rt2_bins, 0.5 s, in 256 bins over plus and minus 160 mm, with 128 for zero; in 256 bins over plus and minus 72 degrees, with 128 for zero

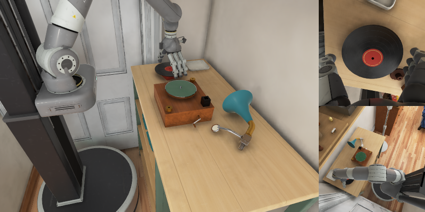R 556 220 39, 1 -2 -100, 30 -95 2, 152, tips 0 -110 164, 30 108 167, 0 108 166, -30 108 166. Base. Camera 282 -742 550, 17 77 -62, 98 -21 1

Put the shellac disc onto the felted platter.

0 128 128 123 128 128 128 0 128 131 131 128 124 131 128 125 131 128 124 131 128 128 128
